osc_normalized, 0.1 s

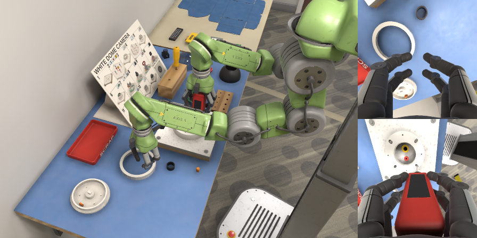R 394 144 207, -2 1 -100, -97 -26 2, 32, tips 19 -23 145, 18 25 146, -18 26 146, -18 -25 146. L 441 405 130, 0 0 -100, -96 28 0, 19, tips 18 18 146, 18 -18 146, -18 -18 146, -18 18 146. Base. Camera -27 900 1042, 38 -57 -72, -82 -57 2

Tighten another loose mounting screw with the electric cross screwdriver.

[0.000, -0.001, -0.005, 0.000, 0.000, 0.000, 0.73, 0.000, 0.000, 0.000, 0.000, 0.000, 0.000, 0.000, 0.000, 0.000, 0.000, 0.000, 0.000, 0.000, 0.000, 0.000, 0.000, 0.000, 0.000, 0.69, 0.000, 0.000, 0.000, 0.000, 0.000, 0.000, 0.000, 0.000, 0.000, 0.000, 0.000, 0.000, 0.000, 0.000, 0.000]
